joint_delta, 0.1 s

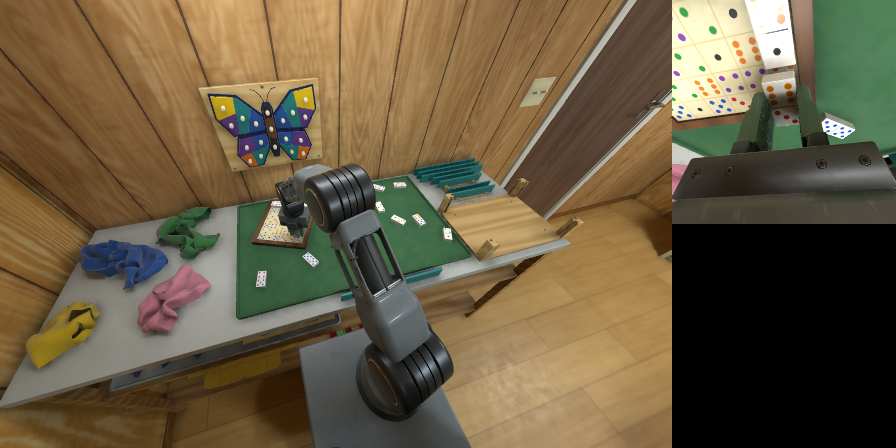R joints -15 42 88 0 50 38, 563 130 61, 1 0 -100, -39 -92 0, 27. Torso joints 484. Base. Camera 15 144 689, 64 -19 -75, -28 -96 0

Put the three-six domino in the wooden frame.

R501509502500489499490 B500500500
